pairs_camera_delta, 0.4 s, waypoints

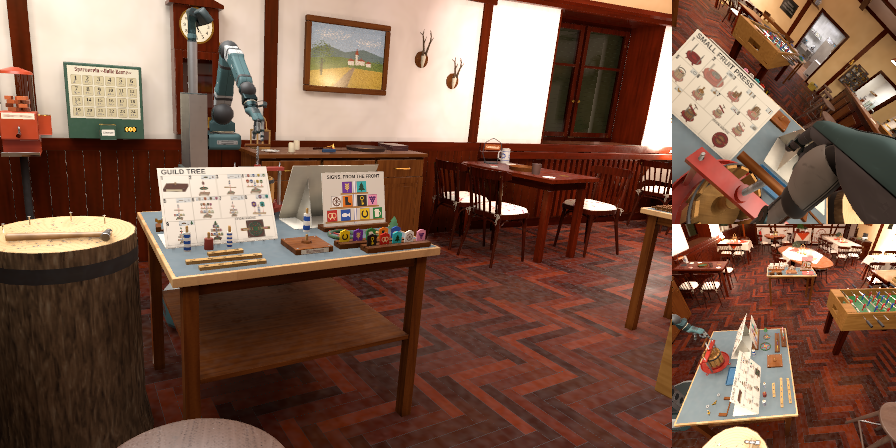R -354 -393 2217, -5 97 25, 46 24 -85, 70, tips 15 -12 123, 16 102 125, 6 44 74. Base. Camera 1311, 5 -97 -25

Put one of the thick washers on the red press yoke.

position x=-28 y=-37 z=+37 rotation rx=-0.2 ry=+0.5 rz=+0.1 grip=-7 thumb thumb_x=+0 thumb_y=+5 thumb_z=+1 index index_x=-1 index_y=-4 index_z=+1 middle middle_x=+0 middle_y=-1 middle_z=+0 | base forward=+0 left=+0 turn_left=+0.0
